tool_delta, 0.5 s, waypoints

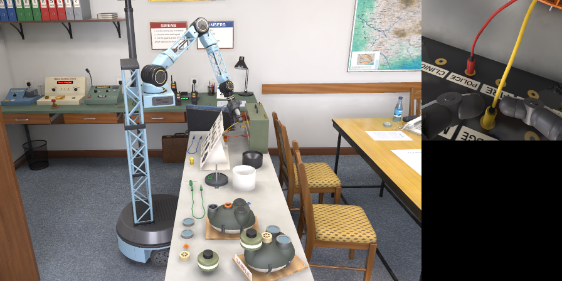R 205 869 2587, 36 91 -20, -14 26 95, 16, tips 0 -21 158, 30 122 159, 0 19 160, -30 120 161. Camera 1024, -1 36 93, 100 2 0

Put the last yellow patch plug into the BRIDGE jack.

R525440439492496527501t500500499i500505496m500500500r500506495
